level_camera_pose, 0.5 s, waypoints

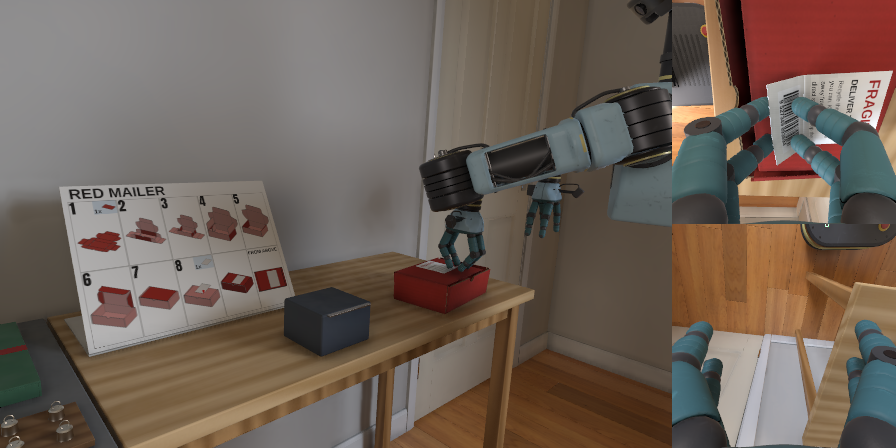R 594 220 1259, 0 100 0, -66 0 -75, 112, tips 19 -66 131, 19 66 131, -19 67 131, -19 -66 131. L 309 276 1062, -5 100 3, -75 -6 66, 13, tips 19 14 130, 19 -15 130, -19 -14 130, -19 14 130. Base. Camera 361, 1 18 98, 100 -4 0
R648555565500600500434500425112t500500500i500500500m500500500r500500500 L577569516495600503425494566013t500500500i500500500m500500500r500500500 B500500500

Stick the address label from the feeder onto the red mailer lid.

R649555565 L579570514513598488426518565072t500525501i500469498m500478501r500524501
